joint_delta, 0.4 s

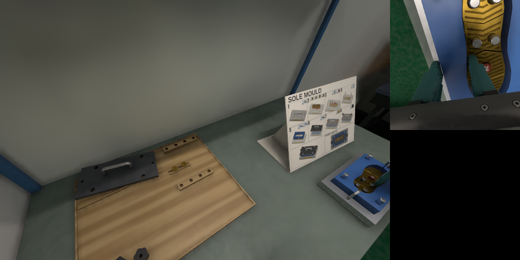R joints 133 83 -105 105 79 -78 70, 349 -523 56, 0 0 -100, 99 -11 0, 42. Torso joints 463. Base. Head -35 42. Camera 511 147 541, 61 -42 -67, -57 -82 0

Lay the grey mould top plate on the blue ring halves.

R501504503506503495504509 B500500500 E501500
